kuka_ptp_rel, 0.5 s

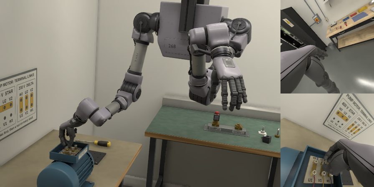R joints 2 6 83 -30 -92 100, 387 -423 226, 0 1 -100, -18 -98 0, 12, tips 15 33 124, 22 61 125, 5 61 125, -11 41 62, -27 37 57. L joints 42 -13 102 -36 -110 20, 565 263 599, 0 0 -100, -80 -61 0, 96, tips 15 12 123, 26 -105 124, 5 -106 125, -16 -106 122, -40 -102 103. Torso joints 719. Base. Camera 1638 436 883, -89 -37 -26, -40 91 7

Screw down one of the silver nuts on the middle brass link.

R: PTP_REL {A1 -14.83, A2 8.45, A3 13.86, A4 14.53, A5 29.87, A6 -42.28}
R: GRIP(12.7)
R: SET_ring({ring_x 0.1, ring_y -0.3, ring_z 1.2})
L: PTP_REL {A1 0.06, A2 0.05, A3 -0.06, A4 0.04, A5 0.01, A6 0.02}
